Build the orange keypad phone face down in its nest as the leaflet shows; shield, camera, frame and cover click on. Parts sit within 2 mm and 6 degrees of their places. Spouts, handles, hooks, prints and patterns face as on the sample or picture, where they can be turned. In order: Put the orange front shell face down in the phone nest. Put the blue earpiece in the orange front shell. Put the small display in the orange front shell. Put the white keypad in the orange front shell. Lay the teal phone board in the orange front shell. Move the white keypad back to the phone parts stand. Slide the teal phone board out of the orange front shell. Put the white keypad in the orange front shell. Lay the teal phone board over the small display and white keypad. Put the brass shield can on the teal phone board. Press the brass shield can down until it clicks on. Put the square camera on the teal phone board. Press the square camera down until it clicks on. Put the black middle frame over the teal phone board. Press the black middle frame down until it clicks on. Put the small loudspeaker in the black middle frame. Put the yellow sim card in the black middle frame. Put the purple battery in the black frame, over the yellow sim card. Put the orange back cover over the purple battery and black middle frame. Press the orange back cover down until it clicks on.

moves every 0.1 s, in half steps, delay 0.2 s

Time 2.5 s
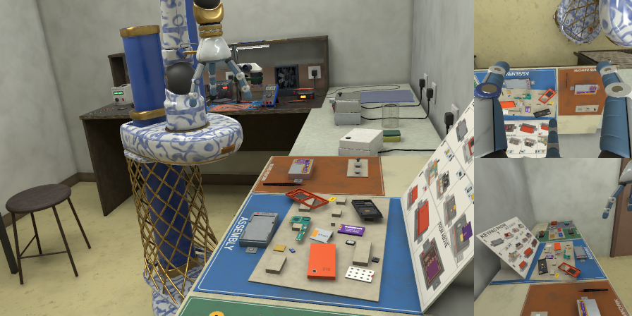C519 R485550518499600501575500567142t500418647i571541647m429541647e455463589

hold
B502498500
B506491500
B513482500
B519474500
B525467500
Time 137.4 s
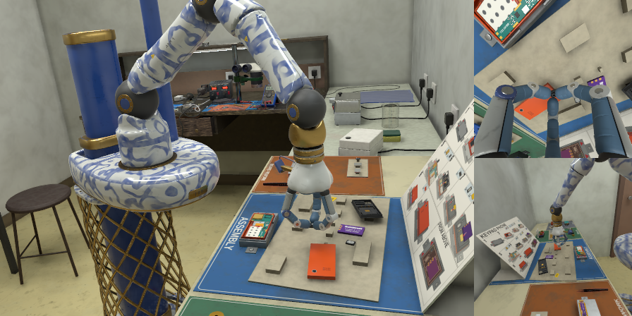C519 R526610447500600500599500513009t500488632i511507632m489506632e490489489

R440508574502490501500
R444508569502490501500e478472529
R451508563499492502500e483478527
R465508548499494502500e485486517
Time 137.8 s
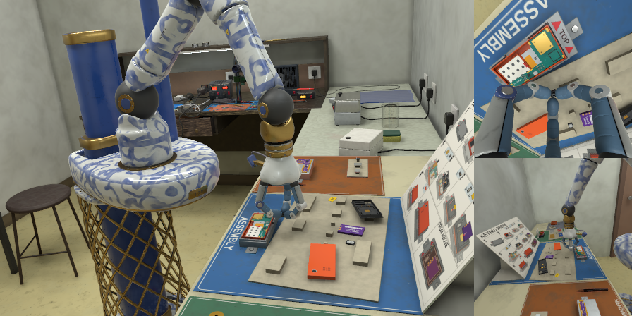C519 R514612463500600500598500521009t500488632i511507632m489506632e483481496

R477504527502496501500i498497498m504498497e492492507
R490502513e497496503
hold
hold
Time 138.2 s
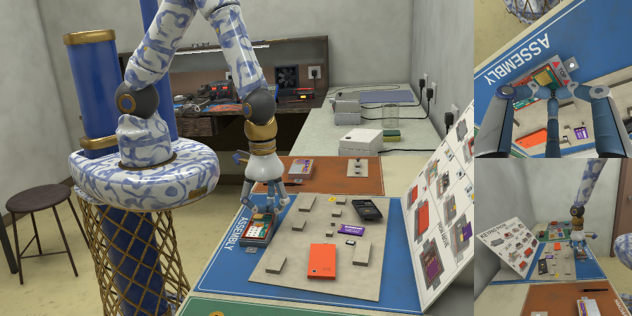C519 R509613469500600500597500523009t500487632i511506632m489506632e481479498

hold
hold
R501504498500502500500
R499508497500506500500
R499510497500506500500
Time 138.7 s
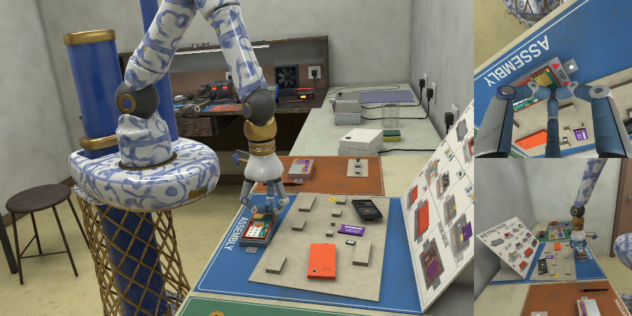C519 R510613468499600501597500522009t500487632i511506632m489506632e481479498

R500508500
R500506500
R500504500
hold
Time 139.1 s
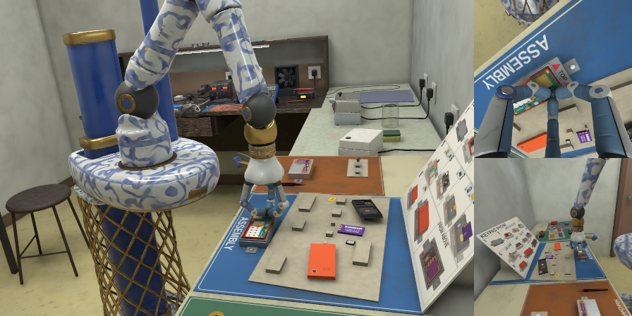C519 R510615468499600501598500520009t500487632i511506632m489506632e483480497

hold
Ri498498499m503498498
Rt500501500i499499500m501499500
Rt500499500i501500500m499500500
Rt500498500i501501500m499501500
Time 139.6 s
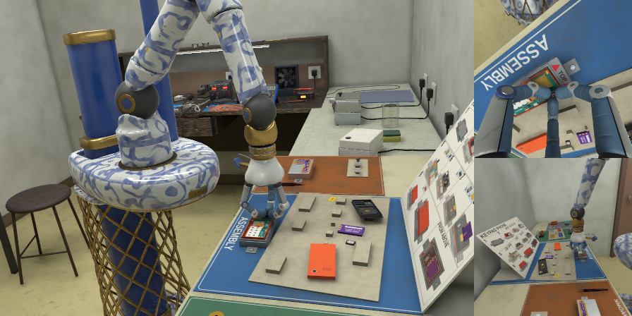C519 R510615468499600501598500520009t500487632i511506632m489506632e483480497

Rt500497500i502501500m498502500
Rt500497500i502502500m497502500
Ri502502500
Rm498501501
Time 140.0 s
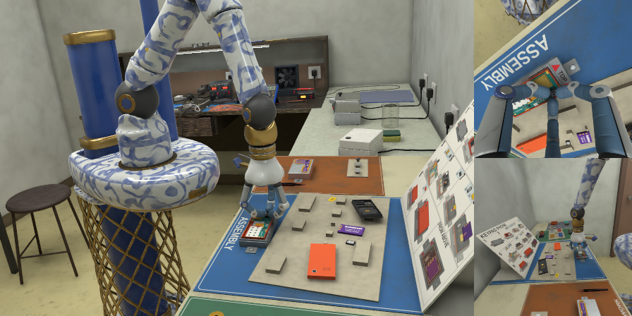C519 R510615468499600501598500520014t500485633i513507632m487507632e483480497

Rt500499500
R500496500
R500494500
R500492500
R500492500
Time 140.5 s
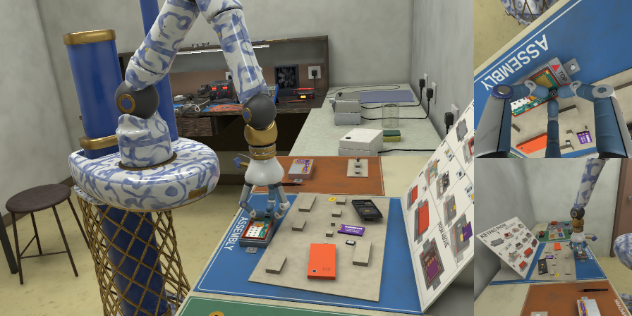C519 R510615468499600501598500520017t500483632i514508632m485508633e482480497

R500494500
hold
hold
Rt500503500i498499501m503499500
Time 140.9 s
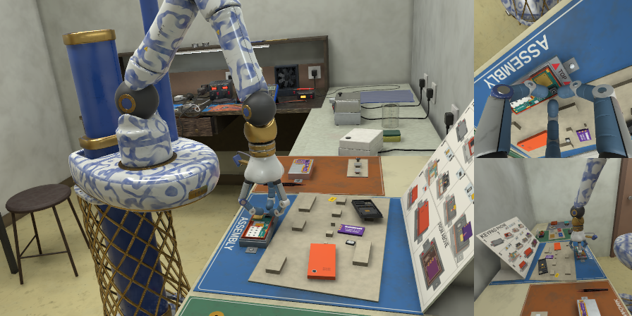C519 R509613468499600501598500520017t500483632i514508632m485508633e482479498

Rt500505500i496498501m505497500
Rt500505500
Rt500505500i496497500m505497500
Rt500504500i495497499m505497499
Rt500504500i495497500m505497500
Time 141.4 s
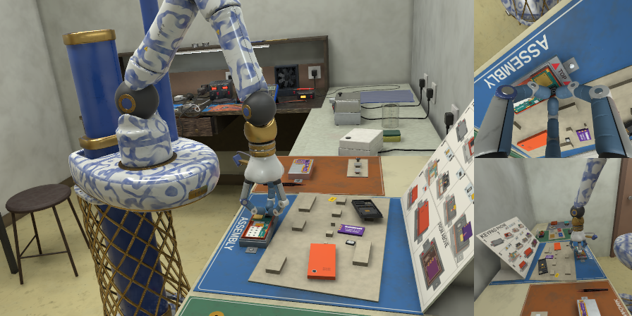C519 R510613468499600501598500520007t500488633i510506633m490506633e482480498

Rt500505500i495497500m505497500
Rt500505500i496497500
Rt500502499i497498498m503498498
Rt500503497i495497496m505497496
R501500503t500504497
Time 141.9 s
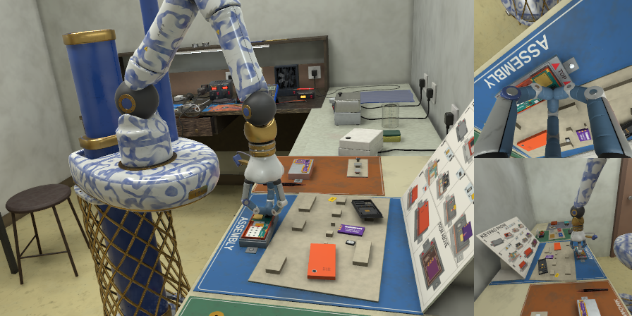C519 R510613468499600501598500520000t500492634i507504634m494504634e482480498

Rt500504498
hold
R500504500
R500506500
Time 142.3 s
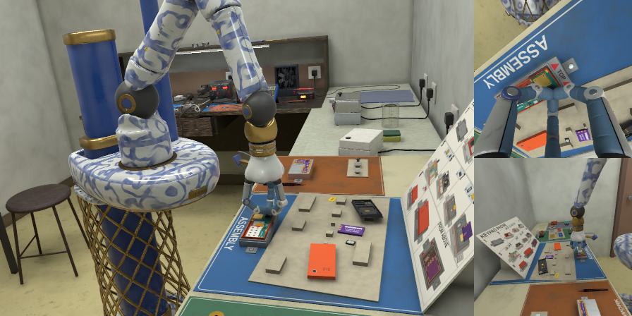C519 R510613469499600500598500520000t500493633i507504634m494503634e482480498

R500508500
R500508500
R500508500t500503498
R500510500m505498497
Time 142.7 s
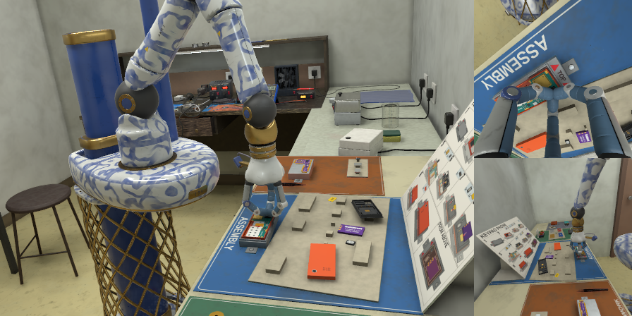C519 R510615469500600500598500520000t500493633i507504633m493503633e483480497

R500514500t500502498
R498516499
R498518499t500505497i491496495m508497495
R498520499t500511493i484492488m516492488
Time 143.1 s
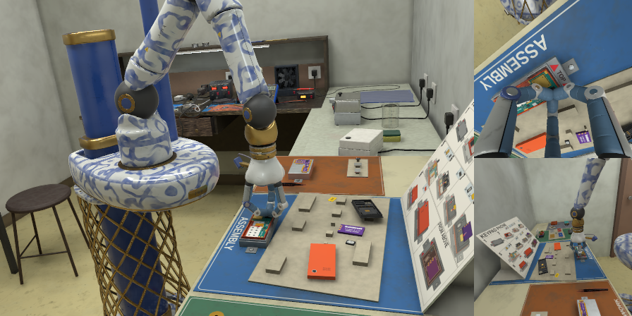C519 R510615469500600500598500520000t500493631i507503632m493503632e483481497

R498520499t500516489i478488481m522489481
Rt500517489i477488481m523488481
R498512499t500516490i479488482
R498506499
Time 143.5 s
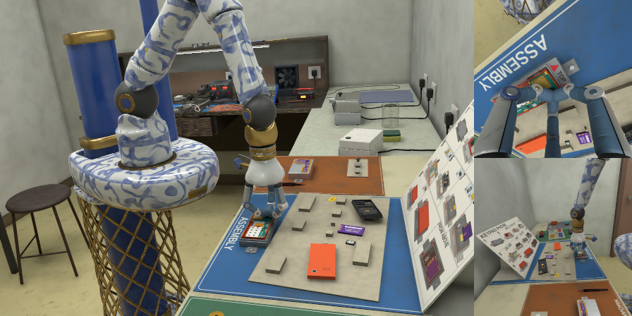C519 R510616469500600500598500520000t500494630i506503631m494503631e483481497

R498498499
R497486501t500516488i479488480m522487480
R499478502
R500474500m522487478
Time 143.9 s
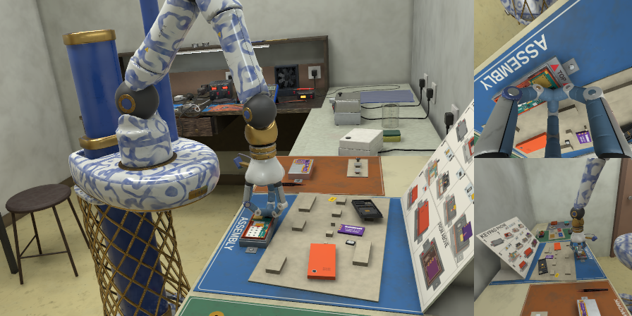C519 R510613469499600501598500520000t500494632i505503633m495503633e482480498

R500480500
R500488500
hold
hold
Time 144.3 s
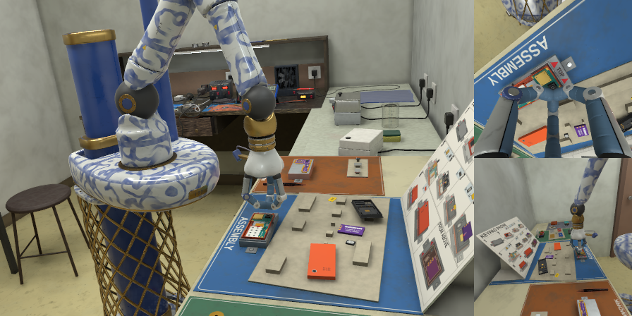C519 R510610469500600500598500520000t500494632i505503633m495503633e479477500

Rt500514488i481489481m520489480
Rt500510492i485492487m515492487
R501498498t500507494i488494490m512494490
R507490499500496500500t500499499i497499497m503499497
R518484499499490502500t500481507i515510506m485510506
R533486500499478502500t500468510i529517508m472518508
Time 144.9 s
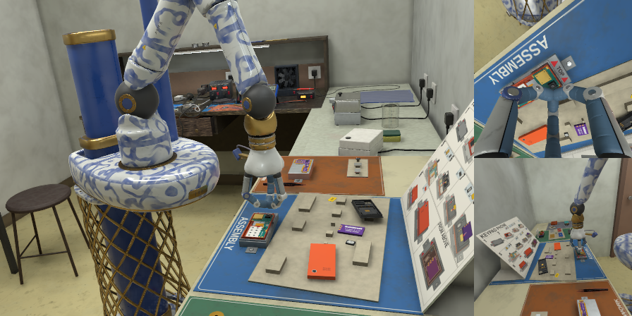C519 R510609468500600500598500521000t500493632i506504633m494503633e479477500

R549492498497468501500t500471508i529517508m472518508
R556496497497462501500t500482502i519511504m481511504
R561498497497460503500t500493500
R565500497497460503500t500497500i502501500
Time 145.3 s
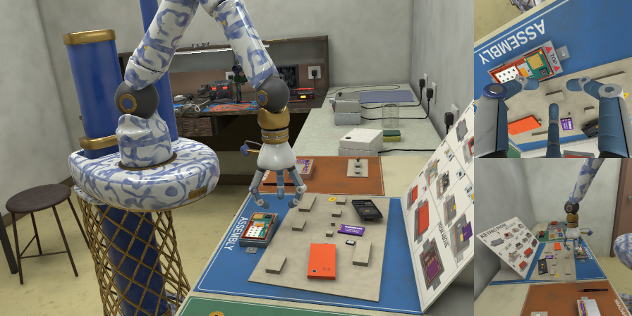C519 R522607468498600499589503545062t500462641i534520641m467521641e482479501

R565500497497460501500t500499500m499500500e531524505
R563500498497460501500m500499500e529524504
R563500498497458503500i500499500
R565502497497458503500
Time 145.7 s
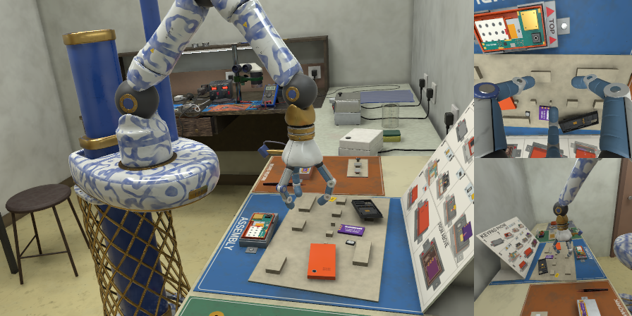C519 R536607467496600496571506570064t500460641i535521641m465521641e489485501

R565502497497460503500
R563504498497460503500
R563508498497458501500
R565514497499458502500
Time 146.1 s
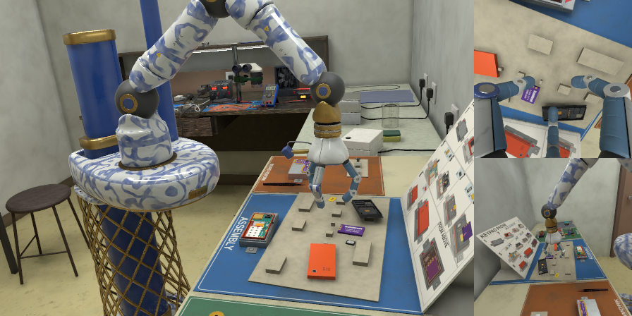C519 R550608467495600493545509589064t500460641i535520641m465520641e495492500

R563516496498460504500
R560516499497462503500
R553514500497466503500
R538510498499476502500
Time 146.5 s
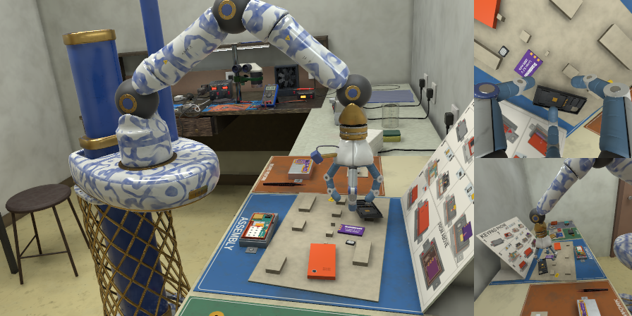C519 R563611466495599490516511598064t500460641i535520641m465520641e502502497

R523506497499486502500
R509502500500494500500
hold
hold
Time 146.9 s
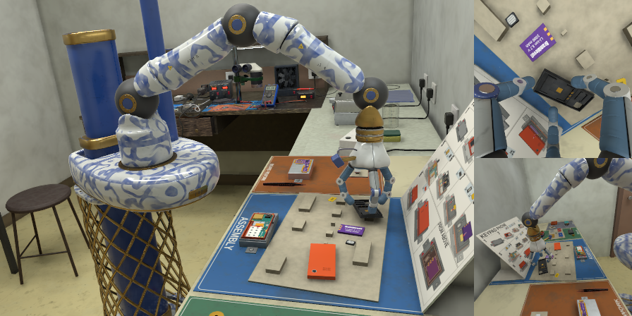C519 R568612466494599489507511599064t500460641i535520641m465520641e505507496

R501500498
hold
hold
R500504500
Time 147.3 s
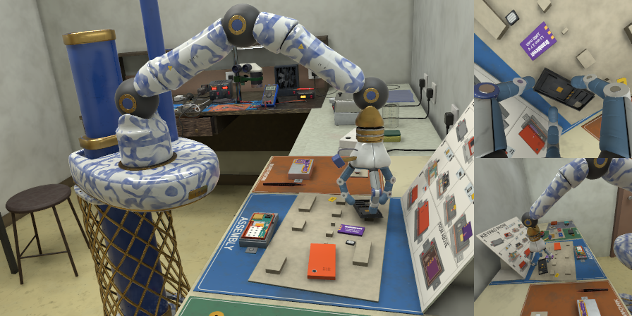C519 R568612466495599489507511599064t500460641i535520641m465520641e505507496

R500508500
R500514500
R500516500
R500514500
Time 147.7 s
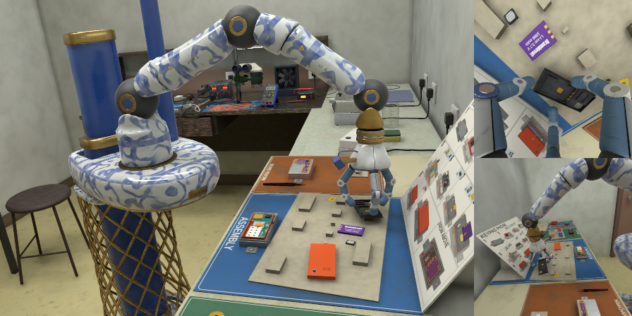C519 R568615466495599489507511599064t500460641i535520641m465520641e506508496

R498512499
R498508499
R500504500
R500502500
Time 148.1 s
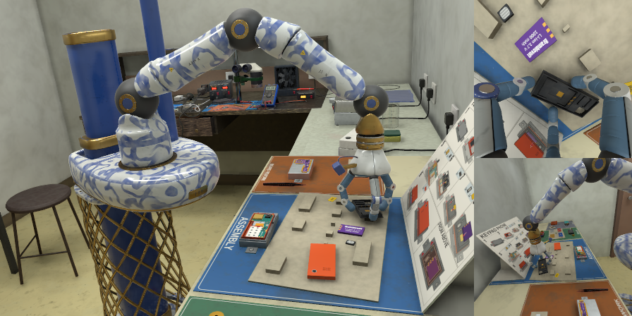C519 R568617465495599489507511599064t500460641i535520641m465520641e506510496

hold
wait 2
Rt500504496i495497494m505497494
Rt500505497i497498499m503498499
Rt500505499i494496499m506496499
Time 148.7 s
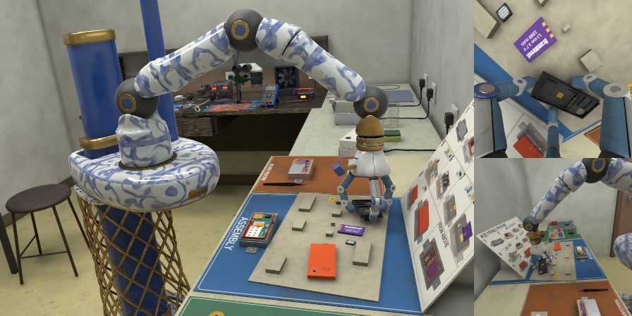C519 R568617465495599489507511599062t500461640i534519640m467520640e507510496

Rt500501499i499499498m501499498
Rt500501500i499499499m501499499
Rt500501501i496498498m504498498
R500494500t500502501
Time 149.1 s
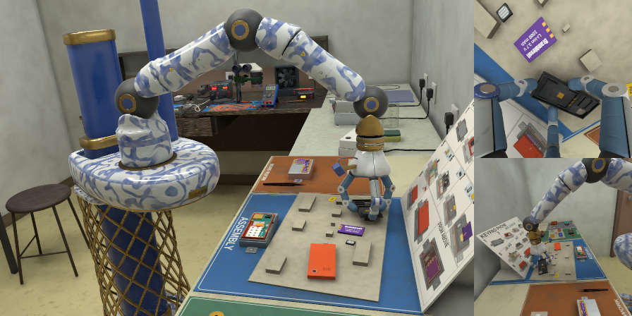C519 R568617466495599489507511599055t500464638i531517638m469518638e507510496

R496486500t500503499i495497497m505497497
R484472497i495498497
R466456493501502498500t500503498
R443456489503506499500
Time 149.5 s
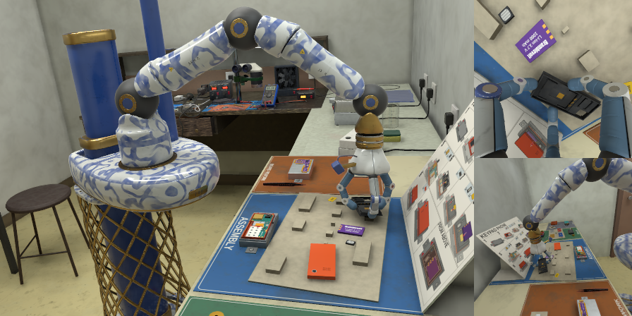C519 R566614465495599489507511599053t500465639i530516637m470516637e505507496

R423468485504508500500i496499499m504499499e455436497
R410484481505508498500t500503499e452440493
R405494482505510498500i496498499
R405498482504510500500
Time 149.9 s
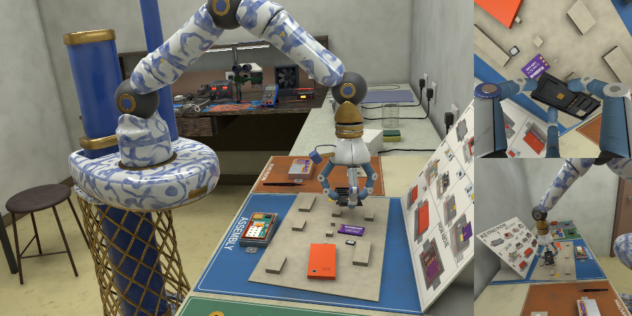C519 R551607462497600492512508599052t500465638i530517637m470517637e495493495

R407498482504510500500
R405498481504510500500
R405500481504508500500
R405500481505508498500
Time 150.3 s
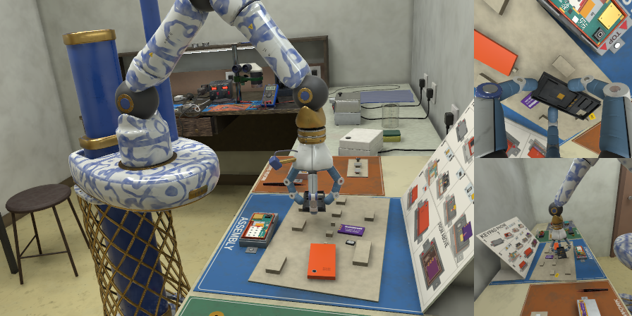C519 R530607458498600496520505598052t500465638i530517637m470517637e485484491

R405498481505510498500
R411504483504510500500
R424514487504508502500
R446520488
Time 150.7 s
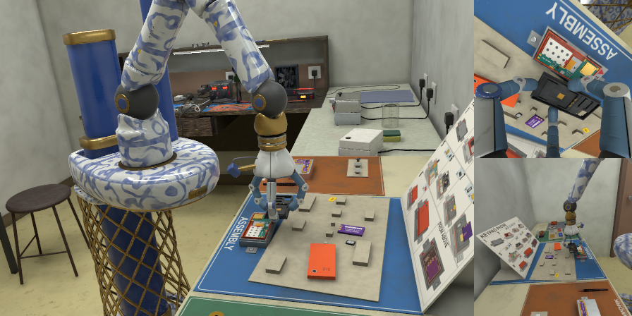C519 R510607455499600499527501596052t500465638i530517637m470517637e474478487

R468522492502502501500
R486518498
hold
hold
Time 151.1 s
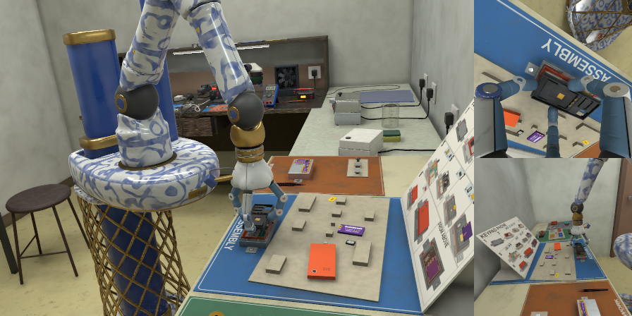C519 R502612453499600501529500596052t500465638i530517637m470517637e472478483

hold
R501504498
R501508498
R500510500
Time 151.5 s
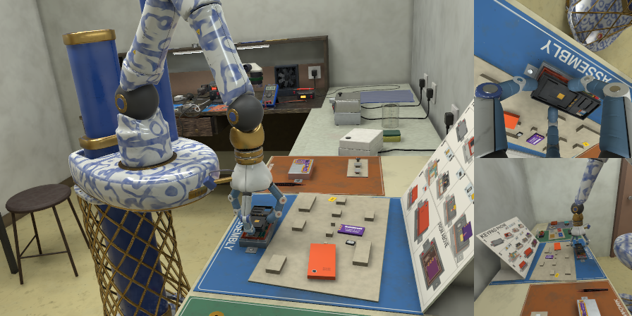C519 R502612453499600501529500596052t500465638i530517637m470517637e472479482

R500512500500498500500
R500508500
R501504498
R500502500
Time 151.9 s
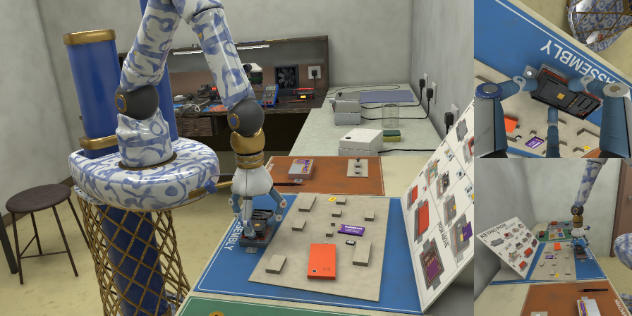C519 R502614453499600501528500596052t500465638i530517637m470517637e473480481

hold
hold
R502500501
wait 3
Rt500502500i498499500m502499500
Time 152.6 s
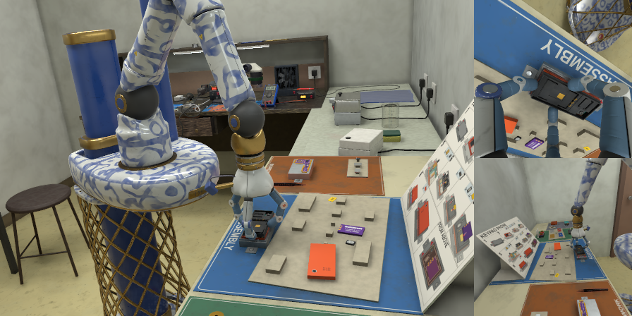C519 R502615453499600501528500596053t500465639i530517637m470517637e474480481

Rt500499500i499500500m501500500
Rt500499501i501500501m499500501
Rt500498502i502501502m498501502
Rt500498503i502501504m498501504
Rt500498503i502502504m498501503
Ri503502504
Ri501501501
R500498500
